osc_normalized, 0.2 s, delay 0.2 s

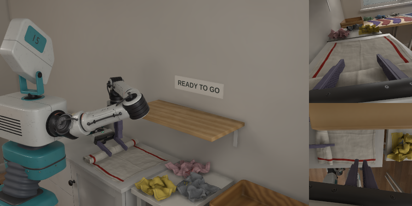R 320 -280 239, 0 -1 -100, -39 -92 0, 13. L 450 -164 76, -22 -92 -33, -97 23 1, 100. Base. Camera -827 -1206 839, 81 51 -29, 53 -85 -1

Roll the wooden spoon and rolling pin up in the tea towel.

[0.000, 0.000, 0.000, 0.000, 0.000, 0.000, 0.79, -0.011, -0.052, -0.011, 0.000, 0.000, 0.000, -0.56, 0.000, 0.000, 0.000]
